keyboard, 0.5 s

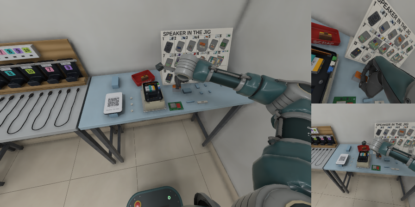R 117 424 476, 0 100 4, 22 -4 98, 0, tips 17 39 106, 19 53 108, 6 45 63, -10 43 56, -22 42 51. Base. Camera 496, 0 77 64, 100 0 0

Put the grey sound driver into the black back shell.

> a2 r18 s1
